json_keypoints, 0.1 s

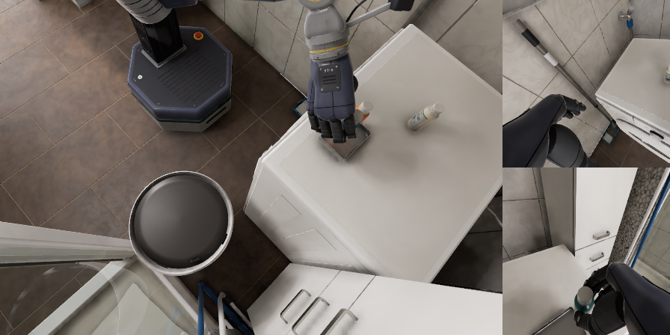R 789 -111 993, 41 31 -86, 60 -80 0, 26, tips 15 27 124, 21 68 126, 4 68 125, -12 63 122, -28 64 109. L 573 146 1116, 5 -16 -99, -47 -88 12, 96, tips 15 12 123, 21 -106 124, 4 -106 125, -13 -107 122, -28 -104 102. Camera 804 -432 1461, -16 26 -95, 70 71 8
{"right": {"points": [739.9, -147.5, 1095.9, 775.1, -92.5, 992.7, 802.2, -129.1, 992.4], "thumb": [14.7, 27.4, 124.1], "index": [20.9, 67.8, 125.6], "middle": [4.2, 68.3, 125.1], "ring": [-12.4, 62.6, 121.9], "little": [-27.7, 64.0, 109.2]}, "left": {"points": [567.4, 164.7, 1234.0, 546.2, 95.0, 1122.4, 600.3, 196.7, 1108.8], "thumb": [15.0, 12.0, 123.1], "index": [21.1, -105.6, 124.2], "middle": [4.0, -106.2, 125.3], "ring": [-12.6, -106.9, 121.5], "little": [-28.2, -104.4, 102.2]}}

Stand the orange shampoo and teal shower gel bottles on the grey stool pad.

{"right": {"points": [739.1, -147.6, 1096.0, 778.7, -98.6, 992.8, 797.0, -123.3, 992.6], "thumb": [16.9, 47.0, 118.2], "index": [20.3, 54.6, 121.7], "middle": [3.9, 64.0, 124.2], "ring": [-12.5, 62.5, 121.9], "little": [-27.6, 63.6, 109.2]}, "left": {"points": [567.5, 164.8, 1233.9, 546.4, 95.1, 1122.3, 600.5, 196.8, 1108.7]}}
